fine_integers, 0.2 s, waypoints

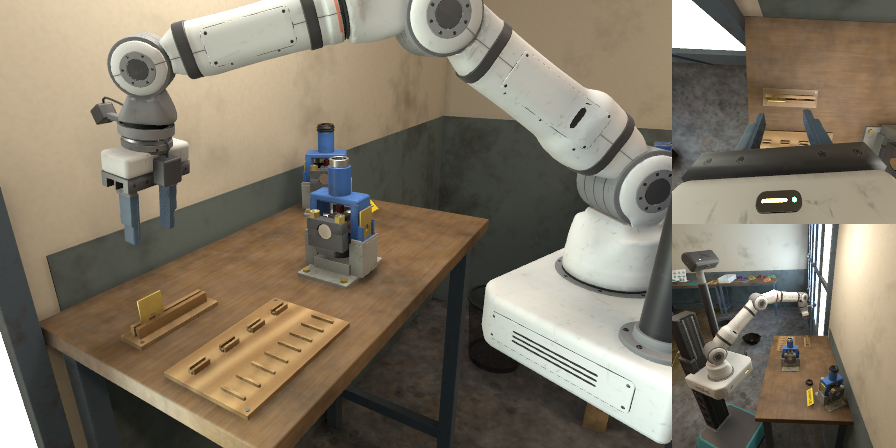R 412 633 170, 16 8 -98, 49 -87 1, 54. Base. Camera -253 770 407, 77 -53 -36, -57 -82 -2
41231,63341,17045,-29928,-7896,-2655,5407,0,0,0

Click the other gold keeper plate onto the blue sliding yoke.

40827,64772,13736,-30393,-5992,-2761,5407,12,1,2
